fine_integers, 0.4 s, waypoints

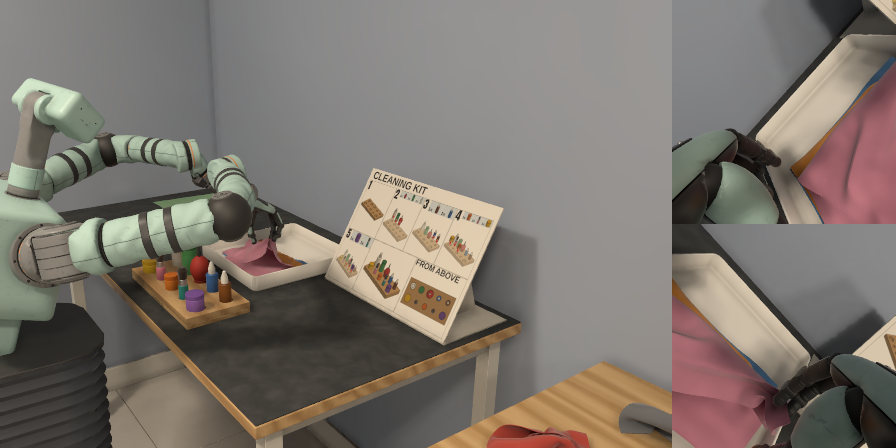R 615 -107 915, -1 1 -100, 100 -1 -1, 36, tips 13 15 104, 18 63 105, 3 64 106. L 616 89 916, 0 0 -100, -100 1 0, 60, tips 13 10 103, 13 -88 104, 5 -37 64. Base. Camera -127 -1452 1461, 55 77 -32, 82 -58 0
61474,-10737,91528,-22227,-22066,33,3624,1319,1485,10442,1786,6344,10498,346,6396,10573,61627,8892,91643,22116,-22274,29,5999,1264,994,10342,1300,-8838,10384,488,-3693,6392,0,0,0

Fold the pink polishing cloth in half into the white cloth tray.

61479,-10738,91516,-22228,-22065,34,3557,1314,1402,10399,1787,6354,10496,349,6285,10589,61634,8886,91633,21916,-22462,16,5545,1259,443,10425,1243,-8389,10539,481,-3685,6324,9,-58,0
